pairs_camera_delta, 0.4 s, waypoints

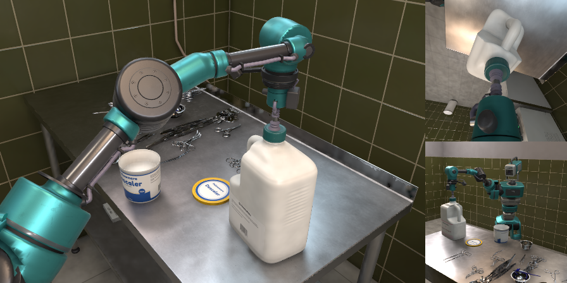R 126 -27 803, 0 86 50, 30 -48 82, 0. Camera 672, 0 -86 -50

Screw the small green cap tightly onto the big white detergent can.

position x=+0 y=+10 z=+7 rotation rx=+0.3 ry=+24.3 rz=+13.9
